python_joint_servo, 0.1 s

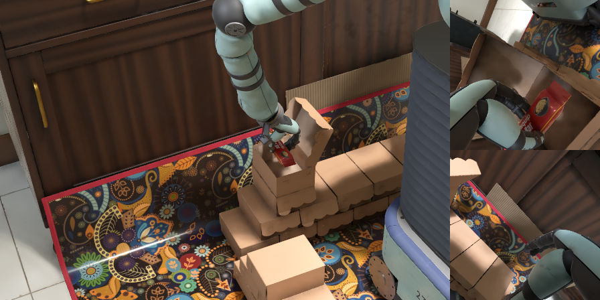R joints 36 24 -73 118 115 115 -136, 338 -20 414, 0 0 -100, 100 0 0, 81, tips 13 -10 103, 18 89 104, 3 90 105. L joints 69 61 -108 78 30 11 -11, 457 299 282, 26 13 -96, 2 99 14, 28, tips 13 -19 104, 18 -59 105, 3 -60 105. Torso joints 11. Camera -778 946 1397, 72 -29 -62, -41 -91 -5
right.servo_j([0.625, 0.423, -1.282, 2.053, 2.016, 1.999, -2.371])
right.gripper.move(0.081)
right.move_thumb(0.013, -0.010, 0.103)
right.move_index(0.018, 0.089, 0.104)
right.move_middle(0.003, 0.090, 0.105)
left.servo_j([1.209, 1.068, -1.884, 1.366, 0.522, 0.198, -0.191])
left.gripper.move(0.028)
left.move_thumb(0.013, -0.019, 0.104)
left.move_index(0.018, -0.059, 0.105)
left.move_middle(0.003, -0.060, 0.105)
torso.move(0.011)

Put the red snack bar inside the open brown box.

left.servo_j([1.166, 1.032, -1.844, 1.305, 0.534, 0.203, -0.195])
left.gripper.move(0.013)
left.move_thumb(0.013, -0.030, 0.102)
left.move_index(0.018, -0.052, 0.104)
left.move_middle(0.003, -0.057, 0.104)
